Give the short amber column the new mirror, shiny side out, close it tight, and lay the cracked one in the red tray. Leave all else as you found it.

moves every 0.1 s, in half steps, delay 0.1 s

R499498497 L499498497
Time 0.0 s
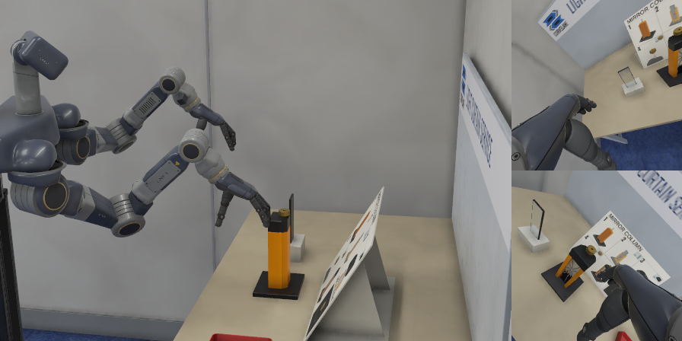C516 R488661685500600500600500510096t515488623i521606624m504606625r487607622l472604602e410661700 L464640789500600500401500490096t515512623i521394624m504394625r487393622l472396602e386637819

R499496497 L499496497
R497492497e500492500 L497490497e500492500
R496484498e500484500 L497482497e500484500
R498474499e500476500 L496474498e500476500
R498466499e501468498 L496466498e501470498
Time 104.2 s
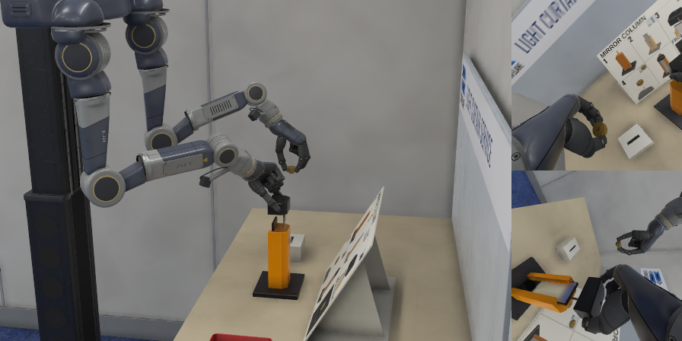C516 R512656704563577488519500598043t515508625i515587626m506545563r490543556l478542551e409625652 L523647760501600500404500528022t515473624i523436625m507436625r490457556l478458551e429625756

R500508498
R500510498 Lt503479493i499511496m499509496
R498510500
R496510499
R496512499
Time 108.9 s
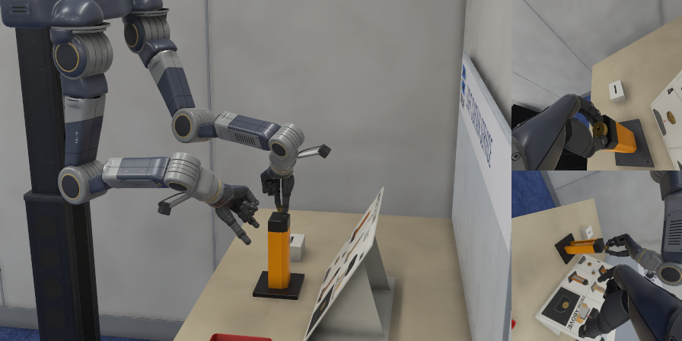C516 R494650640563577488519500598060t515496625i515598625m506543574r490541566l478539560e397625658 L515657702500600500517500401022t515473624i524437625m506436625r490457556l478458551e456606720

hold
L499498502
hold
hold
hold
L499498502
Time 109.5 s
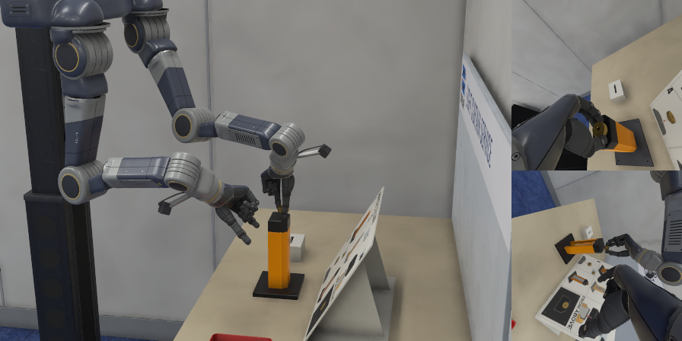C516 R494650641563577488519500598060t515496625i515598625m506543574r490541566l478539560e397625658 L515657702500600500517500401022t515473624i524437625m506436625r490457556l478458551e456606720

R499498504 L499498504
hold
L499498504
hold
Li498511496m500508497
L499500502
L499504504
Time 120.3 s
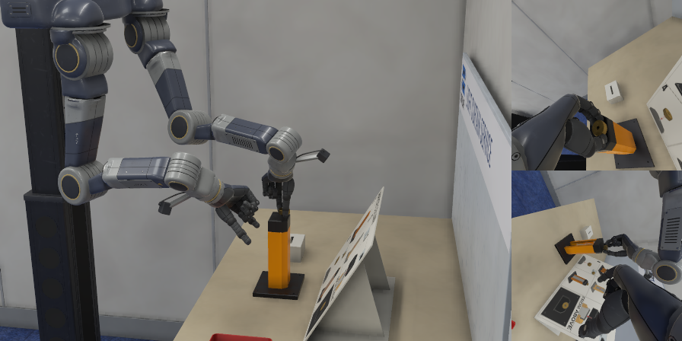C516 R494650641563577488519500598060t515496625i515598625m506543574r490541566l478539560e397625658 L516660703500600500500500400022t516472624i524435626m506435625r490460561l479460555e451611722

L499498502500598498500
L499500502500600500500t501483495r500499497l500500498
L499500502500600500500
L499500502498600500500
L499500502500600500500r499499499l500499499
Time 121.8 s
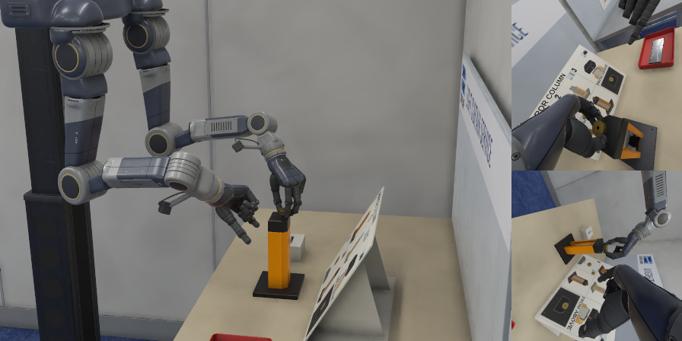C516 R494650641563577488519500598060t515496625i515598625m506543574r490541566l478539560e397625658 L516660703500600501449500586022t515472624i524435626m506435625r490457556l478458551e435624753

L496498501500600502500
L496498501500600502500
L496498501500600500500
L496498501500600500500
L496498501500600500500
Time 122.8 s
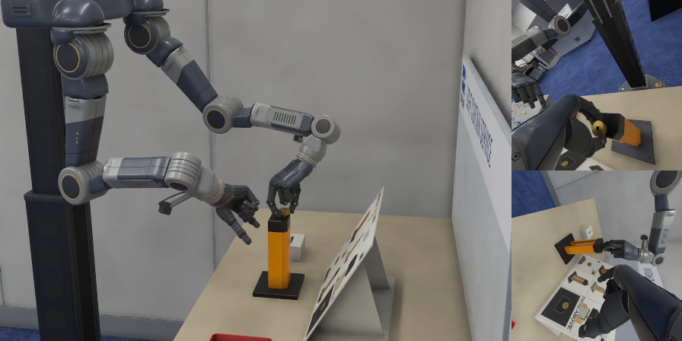C516 R495650641563577488519500598060t515496625i515598625m506543574r490541566l478539560e396625658 L516660703500600500592500538022t515472624i524435626m506435625r490457556l478458551e475602743

L497498503500508500500
hold
hold
Lt501491498i499504499m500504499
L496498501500494500500t500499500i500501500m500501500
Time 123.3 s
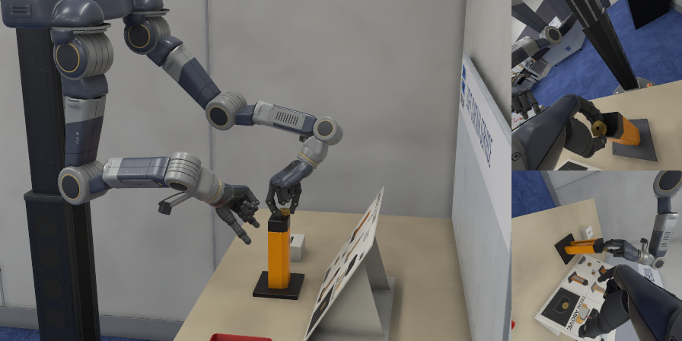C516 R494650641563577488519500598060t515496625i515598625m506543574r490541566l478539560e396625658 L516660703500600500596500529022t515472624i524435626m506435625r490457556l478458551e477600742

L496498501500482500500t500501500i500499500m500499500
L497498503500466498500t500502500i500497500m500497500
L499500502500438498500t501503500i500496500m500496500
L498500500500410500500i500496500m500496500
L498500500500394500500m500498500
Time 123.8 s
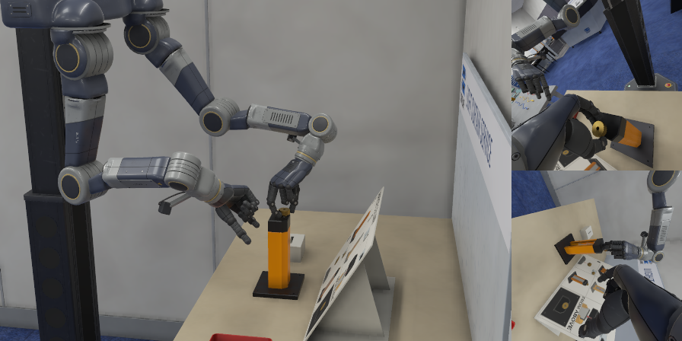C516 R494650641563577488519500598060t515496625i515598625m506543574r490541566l478539560e397625658 L516660703500600500573500569031t515476624i524431626m506431625r490457556l478458551e468609747

L499498502500390498500i500498500m500499500r500501502l500501501
L497498503500390498500r500502506l501502505
L496500501500390500500i499499500r500501505l500502504
L498500499500390500500r500501503l501502504
L500498500500390500500r500502503l500501504
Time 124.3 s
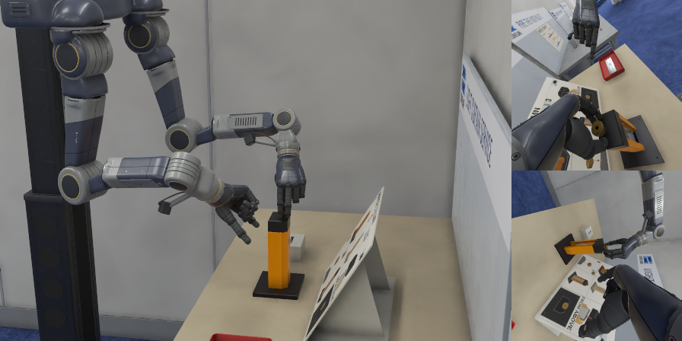C516 R494650641563577488519500598060t515496625i515598625m506543574r490541566l478539560e397625658 L516660703500600501477499597033t515477624i524429626m507430625r490459561l478461555e442623752

L498498500500398498500r500502504l501500504
L498500499500406498500r500501503e439508505
L497500497502410500500r500500502
L498500499502410500500r500499501l500500501
L500500498501410498500r500499501
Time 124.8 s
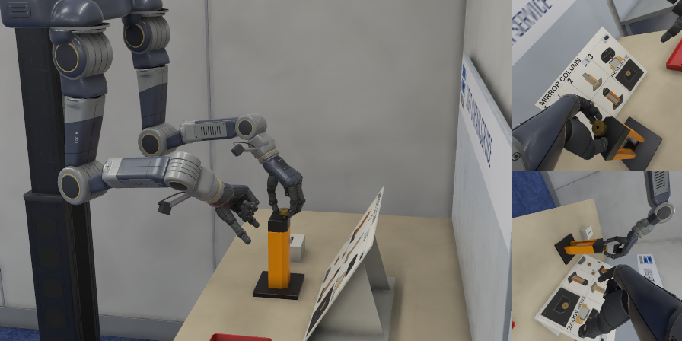C516 R494650641563577488519500598060t515496625i515598625m506543574r490541566l478539560e397625658 L515660703499600500413499549033t515477624i523429626m507430625r490461565l479461559e428625754

L500500498500408498500e509498477
L500500498500406500500r500500501
L497498497502400500500
L498498499502392500500
L498498499502390500500e550472411
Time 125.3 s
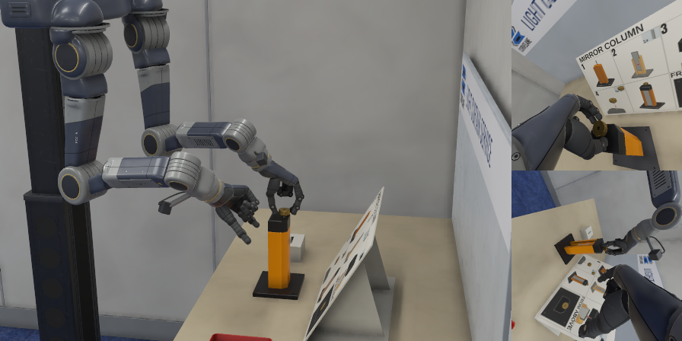C516 R494650641563577488519500598060t515496625i515598625m506543574r490541566l478539560e397625658 L516660703500600500407500462033t515477624i523429626m507430625r490460566l479461560e431624747

L498498500500390502500
L496498499500390502500
L498498499502390501500
L498498499500408502500
L496496501500432500500
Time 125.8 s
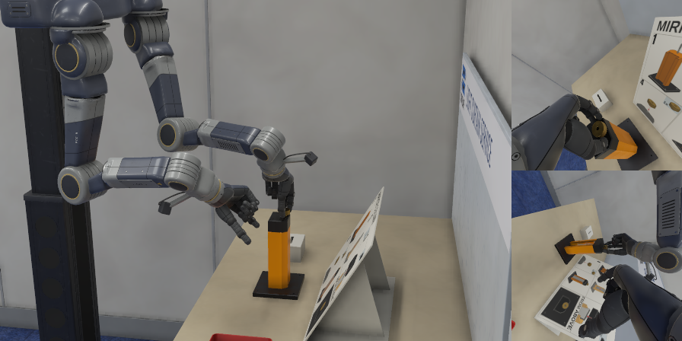C516 R494650641563577488519500598060t515496625i515598625m506543574r490541566l478539560e397625658 L516660703501600500484500401033t515477624i523429626m507430625r490460566l479461560e446613724

L497498503500454500500
L497498503500470500500
L497498503500484500500
hold
hold
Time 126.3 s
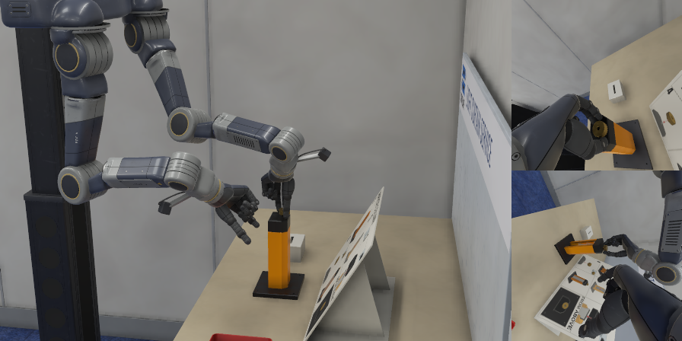C516 R494650641563577488519500598060t515496625i515598625m506543574r490541566l478539560e397625658 L516660703501600501517501401033t515477624i523429626m507430625r490460566l479461560e454606717

Lt500497500i500504500m500503500
Lt500495500i500506500m500505500
Lt500495500i500506500m500505500
Lt500499500i500506500m500505500
Lt500499500i500502500m500501500
Lt501493498i500504498m500503498r500500499l500500499
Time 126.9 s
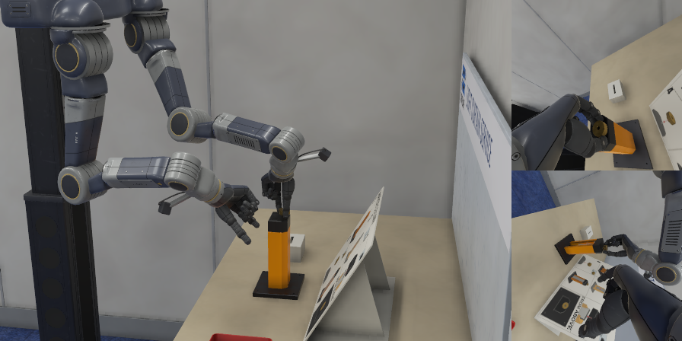C516 R494650641563577488519500598060t515496625i515598625m506543574r490541566l478539560e397625658 L516660703501600501517501401026t515475625i524435626m507435626r490460566l479461560e454605717

Lt501485496i499506497m500505497r500500497l501500497
L498500500500498500500t502480495i499509497m499508497
L499498502500500500500t502482495r500500497
L499498502500512500500r500500497l501500497
L499498502500528500500
L499498502498558500500r500500497
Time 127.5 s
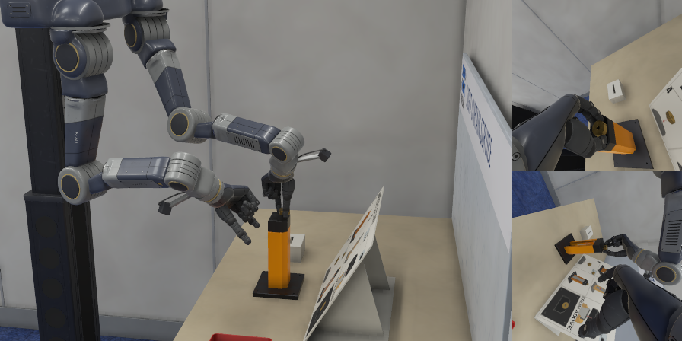C516 R494650641563577488519500598060t515496625i515598625m506543574r490541566l478539560e397625658 L516660703500600501511501401023t515473624i524435625m506436625r490460562l479461556e452607718

L499500504498584500500i498510497r500500497l500500498
L499500502500598500500
L499500502500600500500
L500500502500600500500t501483495r500499498l500499498
L500500502500600500500
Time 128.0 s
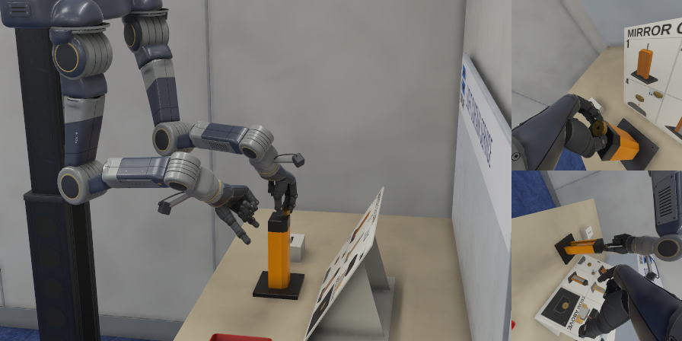C516 R494650641563577488519500598060t515496625i515598625m506543574r490541566l478539560e397625658 L516660703500600500442500419023t515473624i524435625m506436625r491460559l479461553e441619732

L498500500500600500500
L498500500500598500500r499499499l500499499
L498500500500596500500
L498500500500594500500
L496500501500590500500t501483495r500498499l500499500
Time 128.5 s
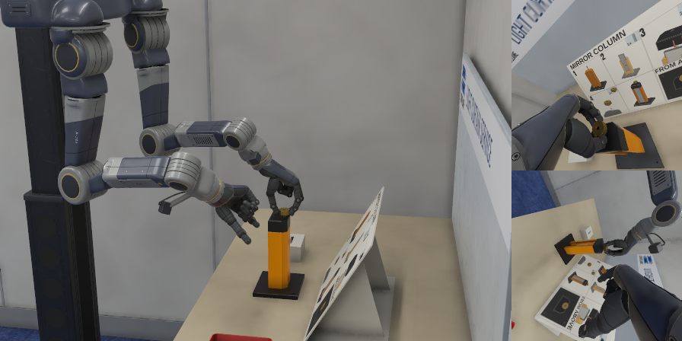C516 R494650641563577488519500598060t515496625i515598625m506543574r490541566l478539560e397625658 L516660703499600501400499498023t515473624i524435625m505436625r490459557l478459551e429625750

L496500501498588499500
L496500501498588500500
L496500501500592500500e538498495
L496500501500596500500
L496500501500598500500
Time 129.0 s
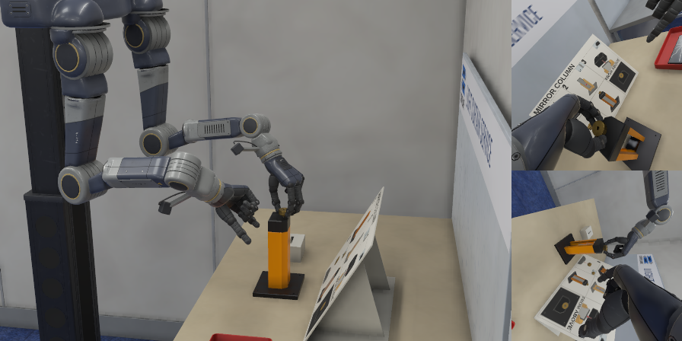C516 R494650641563577488519500598060t515496625i515598625m506543574r490541566l478539560e397625658 L516660703500600500432500573022t514473624i524435625m505436625r490457556l478458551e430625753

L496500501500600502500
L496498501500602502500
L496498501500600500500
L496498501500600500500
L496498501500600500500
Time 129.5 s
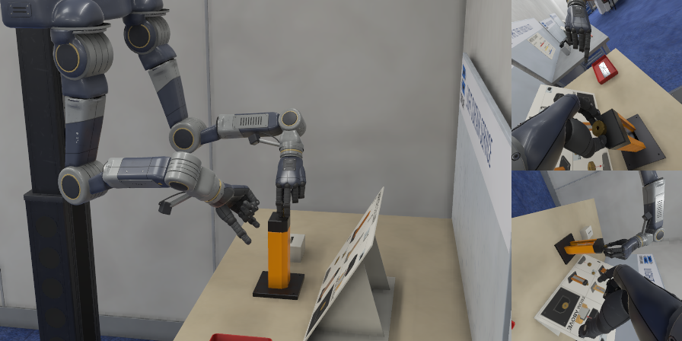C516 R495650641563577488519500598060t515496625i515598625m506543574r490541566l478539560e397625658 L516660703501600500528499596022t514473624i524435625m505435625r490457556l478458551e457617748

L496498501500600500500
L496498501500594500500
L496498501500576502500
L497498503500558500500
L497498503500540500500
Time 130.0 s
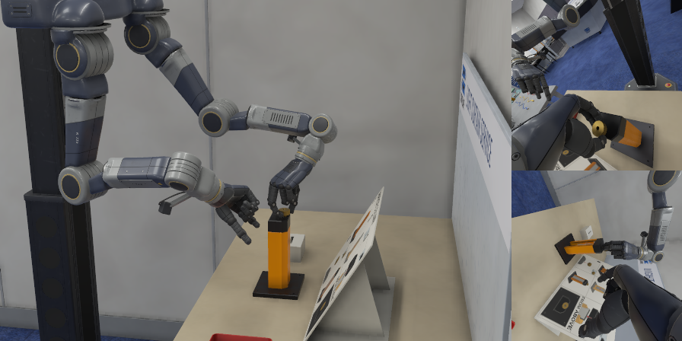C516 R495650641563577488519500598060t515496625i515598625m506543574r490541566l478539560e396625658 L516660703500600500587500549022t514473624i523435625m505436625r490457556l478458551e473605743

L497498503500524500500
L496498501500512500500
hold
hold
L499498502500496498500t501489497i499506498m501505498
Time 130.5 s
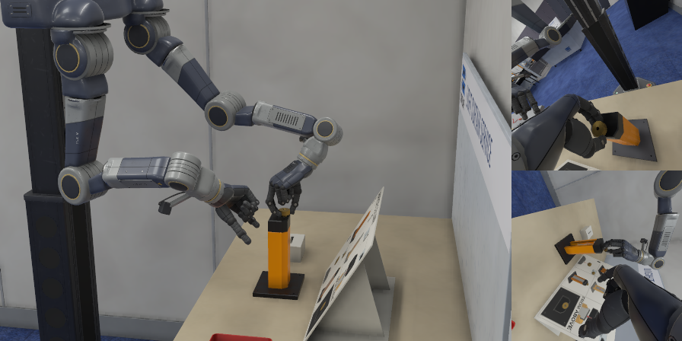C516 R494650641563577488519500598060t515496625i515598625m506543574r490541566l478539560e396625658 L516660703500600500596500528022t514473624i523436625m505436625r490457556l478458551e476601741

L499498502500492498500t500497500i500501500m500501500
L497498503500482500500t500501500i500499500m500499500
L499498502500468500500t500502500i500498500m499498500
L498500500500438498500t501503500i500496500m500497500
L498500500500408498500m500497500
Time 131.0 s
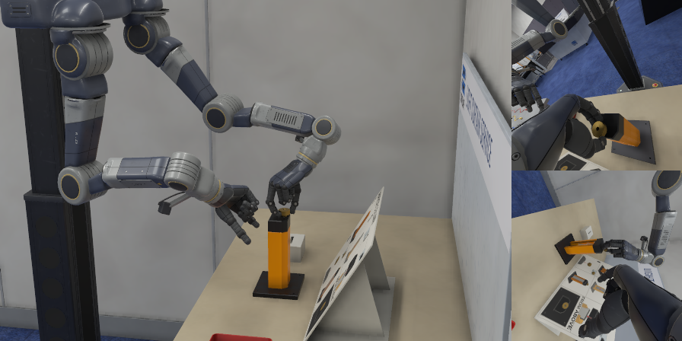C516 R494650641563577488519500598060t515496625i515598625m506543574r490541566l478539560e397625658 L516660703500600500589500546027t513475624i524434625m505434625r490457556l478458551e471606744

L499500502500394500500
L497498503500390500500i500498500m500498500r500500503l501502502
L496498501500390500500t501500500r500501504l500501503
L498500499500390500500m501499500r500502507l501502506
L498500500500390498500r500501504
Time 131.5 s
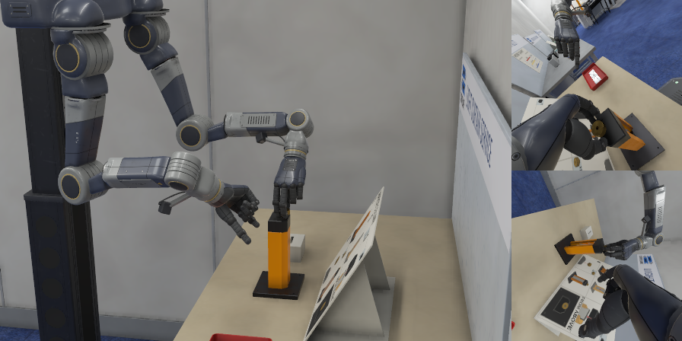C516 R494650641563577488519500598060t515496625i515598625m506543574r490541566l478539560e397625658 L516660703500600501518499598032t514477624i524430625m505430625r490458558l478459553e452619749

L498500500500390498500r500499504l500501502
L498498499500396498500r500500502l500500502
L498498499500402500500r500500502e439506505
L498500499500408500500
L500500498501410498500r500501501l500500501
